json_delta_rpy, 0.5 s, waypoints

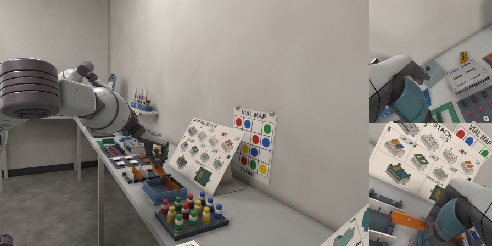R 752 -354 97, 13 -3 -99, 96 -26 14, 0, tips 21 50 152, 25 68 154, 9 55 80. L 715 338 288, 0 0 -100, -100 0 0, 119, tips 22 14 152, 30 -130 154, 6 -130 154. Base. Camera 268 -1270 458, 55 82 -16, 84 -55 5

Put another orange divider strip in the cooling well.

{"right": {"position": {"x": -13.5, "y": -92.4, "z": 4.8}, "rotation": {"roll": -1.8, "pitch": 0.2, "yaw": -0.4}, "thumb": {"thumb_x": 1.1, "thumb_y": 9.8, "thumb_z": -3.2}, "index": {"index_x": 1.8, "index_y": -8.4, "index_z": -3.3}, "middle": {"middle_x": 0.0, "middle_y": 1.0, "middle_z": -1.5}}, "left": {"position": {"x": 0.1, "y": 0.5, "z": -0.3}, "rotation": {"roll": 0.1, "pitch": 0.0, "yaw": 0.0}}, "base": {"forward": 0.1, "left": 0.4, "turn_left": 0.0}}
